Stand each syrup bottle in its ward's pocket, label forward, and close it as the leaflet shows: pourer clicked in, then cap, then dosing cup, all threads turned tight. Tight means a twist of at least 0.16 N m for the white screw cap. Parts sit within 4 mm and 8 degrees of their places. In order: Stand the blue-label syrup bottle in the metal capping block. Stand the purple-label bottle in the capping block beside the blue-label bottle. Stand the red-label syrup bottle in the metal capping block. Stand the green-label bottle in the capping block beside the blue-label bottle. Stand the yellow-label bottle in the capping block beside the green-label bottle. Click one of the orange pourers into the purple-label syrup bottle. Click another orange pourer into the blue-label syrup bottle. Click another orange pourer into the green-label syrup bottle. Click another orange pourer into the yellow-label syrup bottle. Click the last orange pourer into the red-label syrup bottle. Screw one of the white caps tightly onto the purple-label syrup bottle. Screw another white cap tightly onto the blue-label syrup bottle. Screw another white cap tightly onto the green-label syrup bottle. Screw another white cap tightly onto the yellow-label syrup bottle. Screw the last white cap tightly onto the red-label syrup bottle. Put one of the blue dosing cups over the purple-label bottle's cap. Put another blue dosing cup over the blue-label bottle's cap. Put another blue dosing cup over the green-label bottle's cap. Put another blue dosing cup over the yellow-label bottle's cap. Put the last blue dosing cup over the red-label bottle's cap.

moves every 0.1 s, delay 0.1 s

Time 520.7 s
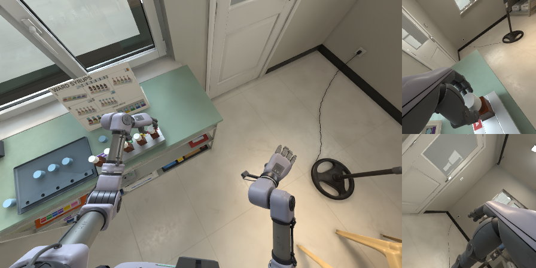C569 R579668286542585532549449570096t515488623i526605624m505606625r484606622l460602603e558646170 L428695334499600499425499434039t515480624i523426625m505427625r489459564l473462558e416644241

L501500501501443500500
L501500501501445501500
L501499502501445501500
L501500501500445502500
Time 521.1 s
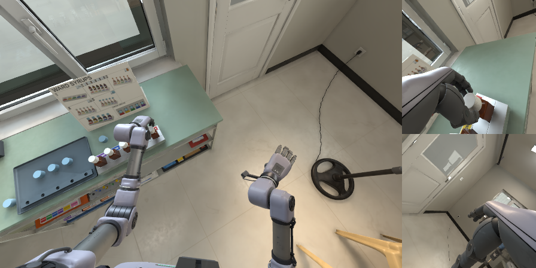C569 R579668286542585532549449570096t515488623i526605624m505606625r484606622l460602603e557646170 L428695334501600499498499400039t515480624i523426625m505427625r489460566l473462559e431650230

L501500501500445502500
L501500502500443502500
L501500502500443501500
L500499502500444501500
